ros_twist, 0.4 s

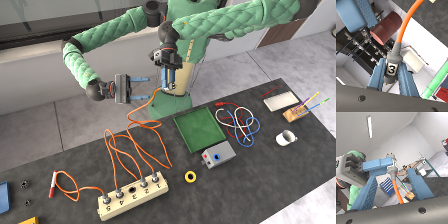R 789 -114 1400, -10 96 27, 86 22 -46, 56. L 771 -32 1424, 88 20 -44, -43 74 -52, 24. Camera 1223 -14 1986, -51 0 -86, -18 98 11

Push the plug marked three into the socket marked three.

right_twist: {linear: {x: 0.001, y: 0.004, z: 0.000}, angular: {x: 0.00, y: 0.00, z: 0.00}}
right_gripper: {position: 0.056}
left_twist: {linear: {x: -0.001, y: 0.004, z: -0.002}, angular: {x: 0.00, y: 0.00, z: 0.00}}
left_gripper: {position: 0.000}
